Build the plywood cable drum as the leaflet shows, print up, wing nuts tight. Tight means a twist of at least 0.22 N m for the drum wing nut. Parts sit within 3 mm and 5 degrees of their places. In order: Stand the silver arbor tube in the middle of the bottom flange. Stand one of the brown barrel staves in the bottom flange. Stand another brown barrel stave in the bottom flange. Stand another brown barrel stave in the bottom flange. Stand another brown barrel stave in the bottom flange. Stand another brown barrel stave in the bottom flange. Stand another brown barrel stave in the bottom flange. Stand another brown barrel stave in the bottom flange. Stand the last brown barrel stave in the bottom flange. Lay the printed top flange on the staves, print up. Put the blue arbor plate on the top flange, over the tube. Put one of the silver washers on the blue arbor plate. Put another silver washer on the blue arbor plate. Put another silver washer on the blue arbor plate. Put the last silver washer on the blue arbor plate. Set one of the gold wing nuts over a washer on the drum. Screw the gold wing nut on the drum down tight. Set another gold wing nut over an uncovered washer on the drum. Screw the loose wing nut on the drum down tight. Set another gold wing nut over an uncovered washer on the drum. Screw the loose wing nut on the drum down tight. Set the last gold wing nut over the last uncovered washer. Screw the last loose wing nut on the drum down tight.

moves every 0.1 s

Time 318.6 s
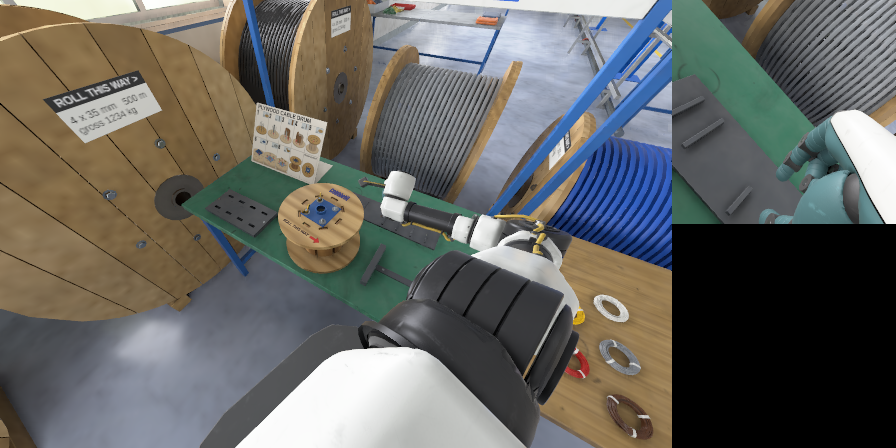C551 R547656397500600506524494597015t515526624i515568626m507544574r490540566l478540559e588592306 E459551

R548531510498507500500
R548531509498507500500
R548530509498507499500
R549530509498507499500
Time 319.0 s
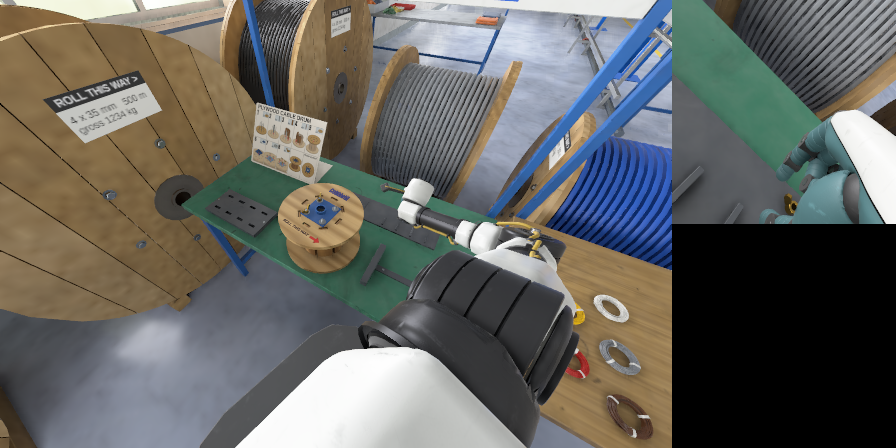C551 R568670402501600503533497594015t515526624i515568626m507544574r490540566l478540559e587596304 E459551

R545528508498506500500
R540524507499506500500
R531519505499505500500
R521513503
